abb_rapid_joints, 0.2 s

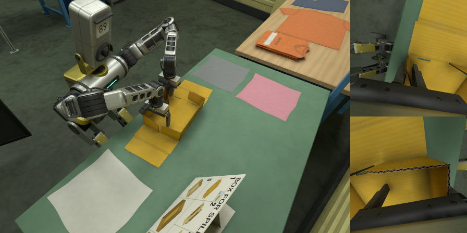R joints 127 11 -117 104 -57 66 -9, 370 0 834, 2 0 -100, -100 6 -2, 107. L joints 131 51 -117 125 -66 81 -27, 337 187 854, 0 0 -100, 100 -6 0, 19. Torso joints 218. Base. Camera 729 -552 1622, -28 59 -76, 89 45 2
T_ROB_R: MoveAbsJ [127.3,10.7,-116.6,103.8,-57.0,66.5,-8.9], vmax, fine, tool0;
T_ROB_R: g_MoveTo 106.8;
T_ROB_L: MoveAbsJ [130.9,51.1,-116.8,125.3,-65.9,81.5,-26.9], vmax, fine, tool0;
T_ROB_L: g_MoveTo 18.8;
Set_torso [217.9];
Set_base [0.0,0.0,0.0];

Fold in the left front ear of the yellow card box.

T_ROB_R: MoveAbsJ [125.4,10.5,-117.2,103.1,-56.5,66.5,-10.1], vmax, fine, tool0;
T_ROB_R: g_MoveTo 104.7;
T_ROB_L: MoveAbsJ [131.1,51.3,-116.7,126.1,-66.1,81.5,-26.2], vmax, fine, tool0;
T_ROB_L: g_MoveTo 12.5;
Set_torso [217.1];
